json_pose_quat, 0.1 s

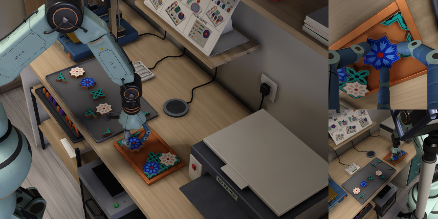R 404 -197 54, 1 -1 -100, 88 48 0, 44, tips 0 -29 147, 27 15 146, -25 17 147. Base. Camera -239 -1265 1372, 43 59 -68, 82 -57 3
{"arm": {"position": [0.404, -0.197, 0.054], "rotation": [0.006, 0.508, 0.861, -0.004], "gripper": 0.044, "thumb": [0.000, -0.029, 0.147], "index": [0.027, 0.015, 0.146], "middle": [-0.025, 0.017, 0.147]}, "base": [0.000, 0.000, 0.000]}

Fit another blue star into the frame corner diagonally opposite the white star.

{"arm": {"position": [0.404, -0.197, 0.047], "gripper": 0.029, "thumb": [0.000, -0.023, 0.144], "index": [0.021, 0.012, 0.145], "middle": [-0.018, 0.011, 0.144]}}
